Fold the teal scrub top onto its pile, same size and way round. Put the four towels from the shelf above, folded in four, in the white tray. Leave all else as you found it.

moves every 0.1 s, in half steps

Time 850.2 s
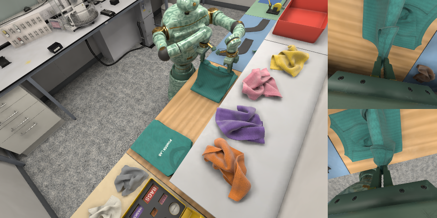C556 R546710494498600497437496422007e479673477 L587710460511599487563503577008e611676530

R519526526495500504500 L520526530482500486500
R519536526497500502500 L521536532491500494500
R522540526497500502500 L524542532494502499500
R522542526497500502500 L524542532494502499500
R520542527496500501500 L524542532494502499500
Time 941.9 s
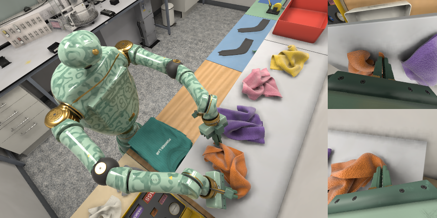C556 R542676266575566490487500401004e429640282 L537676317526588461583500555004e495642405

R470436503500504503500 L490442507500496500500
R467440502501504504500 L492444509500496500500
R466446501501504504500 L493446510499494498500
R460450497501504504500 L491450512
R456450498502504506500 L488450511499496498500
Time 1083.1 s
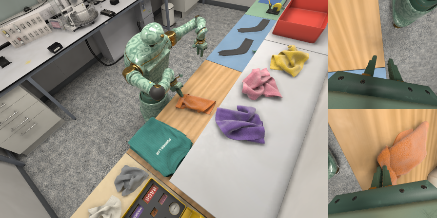C556 R504759451542585468568447449004e466684404 L547730535500600501445500584032e550695605

R513424500
R516408501502500503500
R514408499502500503500
R514408499502500503500
R512408503
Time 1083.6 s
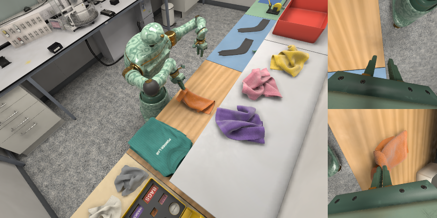C556 R508734451541586470569449448004e459671403 L547730535500600501445500584032e550695605

R509408508
R507408512499500498500
R507408512
R506408511499500498500
R504408512497500500500e483456520
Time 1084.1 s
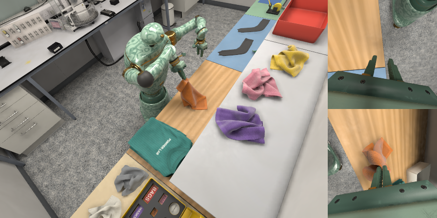C556 R510710453541586469568448448004e453658406 L547730535500600501445500584032e550695605

R505408514496500498500
R504408515498500497500
R500406517498500497500
R498406517496500495500
R498408517496500495500
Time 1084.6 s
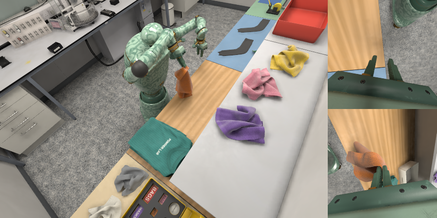C556 R510685457544584467567445450004e448646414 L547730535500600501445500584032e550695605

R499408518496500495500
R498414517496500495500
R497446512
R498480504
hold
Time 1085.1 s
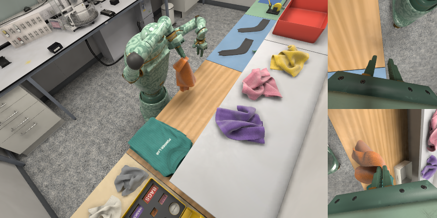C556 R509671460546582466566443451004e443638421 L547730535500600501445500584032e550695605

hold
hold
hold
hold
hold
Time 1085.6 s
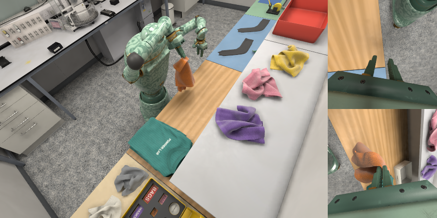C556 R510671460546582466566443451004e443638421 L547730535500600501445500584032e550695605

hold
hold
hold
hold
hold
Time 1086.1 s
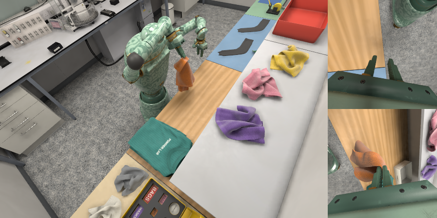C556 R510671460546582466566443451004e443638421 L547730535500600501445500584032e550695605

hold
hold
hold
hold
hold
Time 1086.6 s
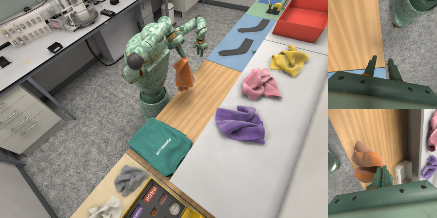C556 R510671460546582466566443451004e443638421 L547730535500600501445500584032e550695605

hold
hold
hold
hold
hold
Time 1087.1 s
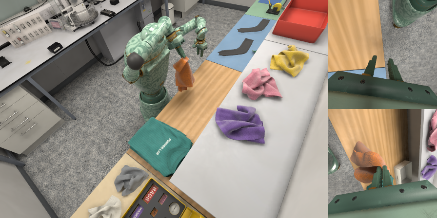C556 R510671460546582466566443451004e443638421 L547730535500600501445500584032e550695605

hold
hold
hold
hold
hold
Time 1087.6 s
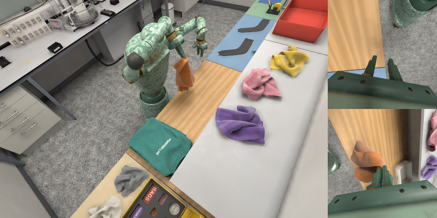C556 R510671460546582466566443451004e443638421 L547730535500600501445500584032e550695605

hold
hold
hold
hold
hold
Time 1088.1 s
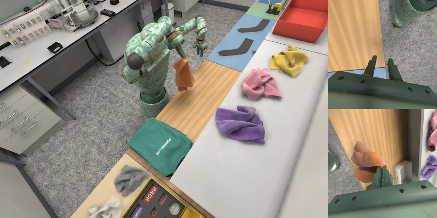C556 R510671460546582466566443451004e443638421 L547730535500600501445500584032e550695605

hold
hold
hold
hold
hold
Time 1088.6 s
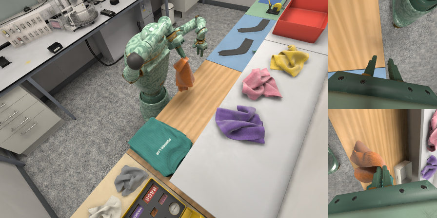C556 R510671460546582466566443451004e443638421 L547730535500600501445500584032e550695605

hold
hold
hold
hold
hold
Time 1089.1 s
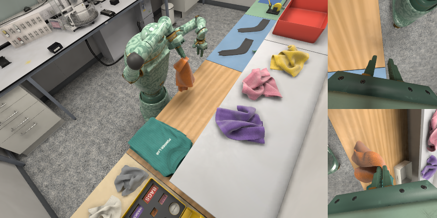C556 R510671460546582466566443451004e443638421 L547730535500600501445500584032e550695605

hold
hold
hold
hold
hold
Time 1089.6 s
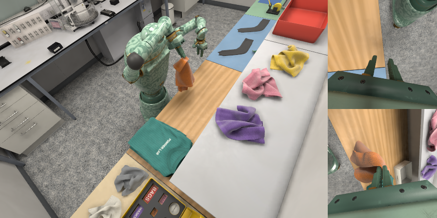C556 R510671460546582466566443451004e443638421 L547730535500600501445500584032e550695605

hold
hold
hold
hold
hold
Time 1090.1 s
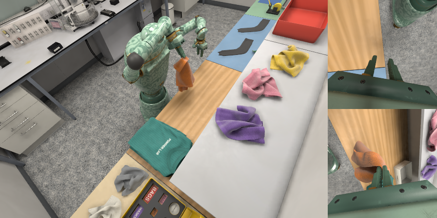C556 R510671460546582466566443451004e443638421 L547730535500600501445500584032e550695605

R514532492499500498500
R531564484
R540578477499500498500
R541574475
R540570473
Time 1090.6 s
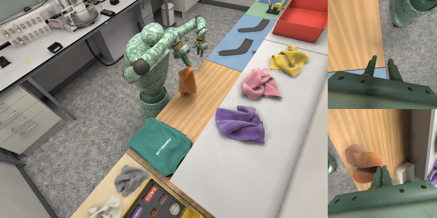C556 R518688455546581465565442451004e450645417 L547730535500600501445500584032e550695605

R543568468
R547568465e531548474
R547566465
R545564467
R545564467
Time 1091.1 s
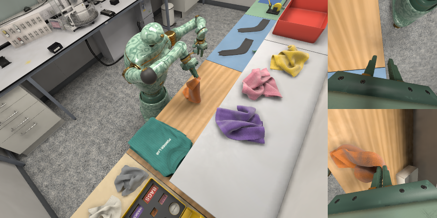C556 R530704447546581465565442451004e458657411 L547730535500600501445500584032e550695605

R547566465500498500500
R547566465501498502500
R547566465503500500500
R547564465503500500500
R548564464502500503500
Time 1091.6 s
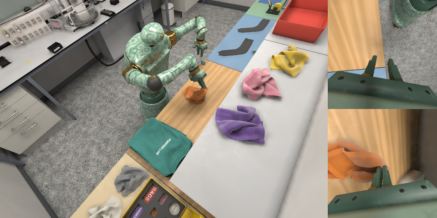C556 R544724436545583466566444450004e464669408 L547730535500600501445500584032e550695605

R548562464502500503500
R548562464502500503500
R550562463505500504500
R550562463505500504500
R550562463504500505500
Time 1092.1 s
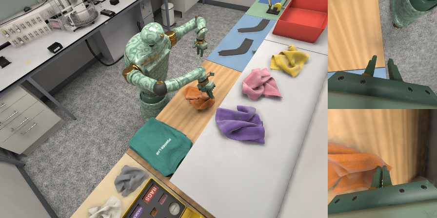C556 R555740427541586469568448448004e471683409 L547730535500600501445500584032e550695605

R550560463505500506500
R553558463506500508500
R553556463509500508500
R548552464509500508500
R530530477
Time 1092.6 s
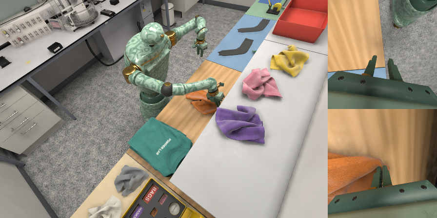C556 R570757417533591474572458445004e480696418 L547730535500600501445500584032e550695605

R511508492
hold
hold
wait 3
R500496500
hold
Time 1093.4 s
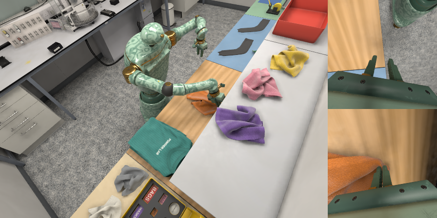C556 R570757416534590474572457445004e481697419 L547730535500600501445500584032e550695605

hold
hold
R498498501500500500528
hold
R500500500
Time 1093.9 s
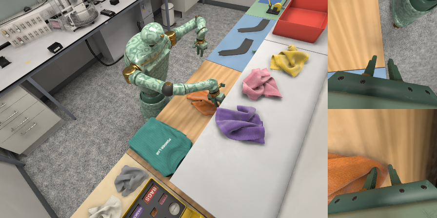C556 R570757416534590474572457445032e481697419 L547730535500600501445500584032e550695605

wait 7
R497498500
hold
hold
R498500501
hold
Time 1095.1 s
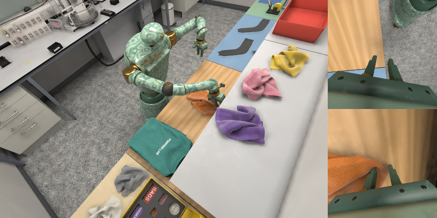C556 R570757416534591474572457445032e481697419 L547730535500600501445500584032e550695605

R498498501 L498500497500498500500
R500488500 L496500475499484498500
R500476497 L494500452496470498500
R501472494 L491500442496462498500
R501472494 L491500442496460498500
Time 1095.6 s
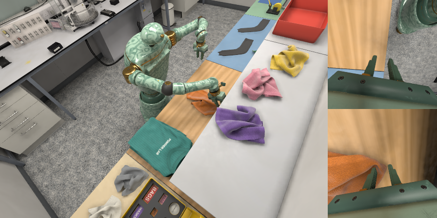C556 R570753415534591475572458445032e481695419 L546731526501600499428502570032e555694597

R498474494 L493502443495462496500
R494476492503502500500 L491504444495462496500
R486478488503506500500 L489506446496462498500
R484480485503508500500 L489508448496462498500
R484482485503508500500 L490508450494462499500
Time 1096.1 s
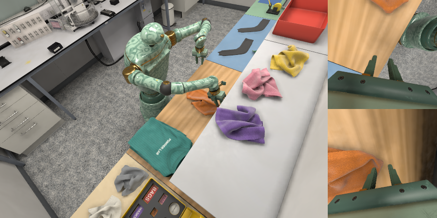C556 R568747412533591475570459442032e479692417 L543732511504600497409505540032e561691582

R484482485506506501500 L490508450494460499500
R482482486506506501500 L490508450494460499500
R482482483503508500500 L487508450494462499500
R482480483503508500500 L487508450494462499500
R481480484504506499500 L490508450494462499500
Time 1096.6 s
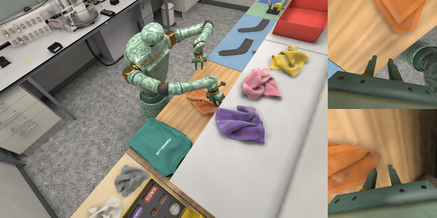C556 R564743409531592476566461436032e475689413 L541735499506600495401506509032e564688568

R482482486504506499500 L490508450494462499500
R482482483503508500500 L490508450496462498500
R480484483506510501500 L489512451494462499500
R473486480506512501500 L487516450494462499500
R464490479507516500500 L486522451496462501500
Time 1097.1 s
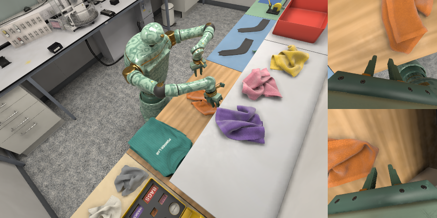C556 R559739404529593478561464429032e471686408 L539738485509599494404507473032e564686554

R459492475507518500500 L484526452494462502500
R456494475509520498500 L485528454493462500500
R458492477509520498500 L485526454493462500500
R458492477507520500500 L484526452493462500500e492514449
R459494475507520500500 L484528452494462502500
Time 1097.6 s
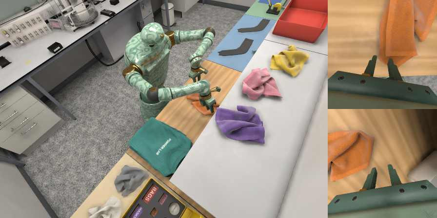C556 R548737398527594480547469417032e461685400 L535745472510599493419504441032e563687541

R458496474508520501500 L485528454494462502500
R460494477508518501500 L486524458494464499500
R473494488504512499500 L490514473496478501500
hold
L498500501
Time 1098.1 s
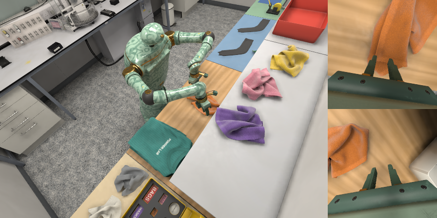C556 R540736393525595481536473411032e455684396 L532750464511599492436501423032e560689532

hold
hold
hold
L500522500502498503500
L502544499506498508500
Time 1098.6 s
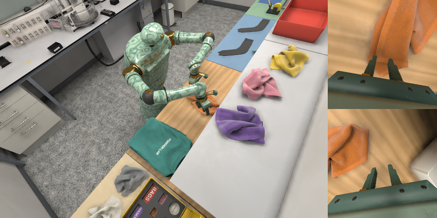C556 R540736393525595481536473411032e455684396 L532754464509599493437500423032e560690531

L502548499506498508500
L499538498504498505500
L498528501
L498518501
L498510501
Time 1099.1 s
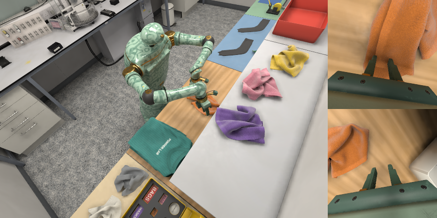C556 R540736393525595481536473411032e455684396 L532762463506600496437500422032e560697530

hold
hold
L500502500501500502490
L500504500501500502490
L498504501500500500490
L498504501500500500490
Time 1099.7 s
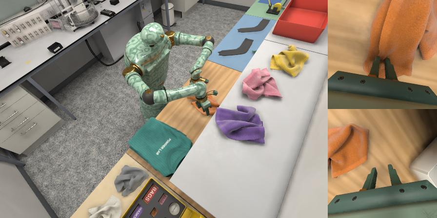C556 R540736393525595481536473411032e455684396 L532762463506600496437500422015e560697530

L501504502500500500492
L501504502500500500493
hold
hold
L509474516500508500500
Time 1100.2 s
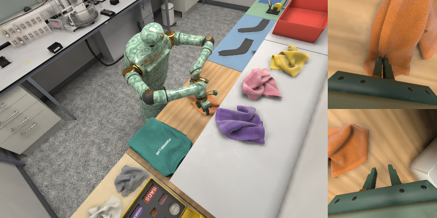C556 R540736393525595481536473411032e455684396 L532762463505600496436500423005e560697530

L519448528502520499490
R498498501 L524442539502526499500
L527452542503528498500
L530468547503532498500
L531482549504534499500
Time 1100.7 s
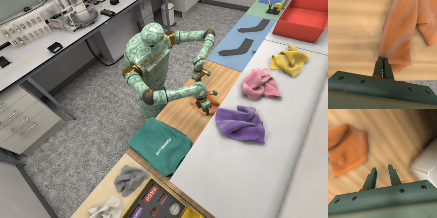C556 R540736393525595481536473411032e455684396 L540751474506600496419502441004e563691542

L534488552503534500500
L534488552503534498500e508514561
Re502508499 L532488553503536498500
L532490553503536498500
L534490552503534498500
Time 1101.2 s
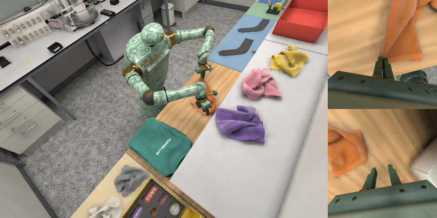C556 R540736393525595481536473411032e455685395 L548748487506600496406504467004e565694558

L534490552504534499500
L539492559504534499500
L541496565502534499500
L543498568502534499500
L543500568503534498500
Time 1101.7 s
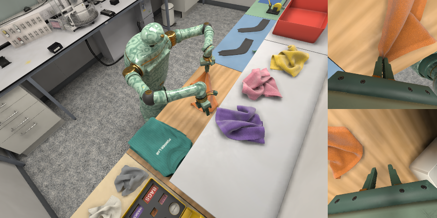C556 R540736393525595481536473411032e455685395 L560747504505600495400505500004e563697577

L543500565503536498500
L543500565503536498500
L543502568504532499500
L543502568503530500500
L545506567502526499500
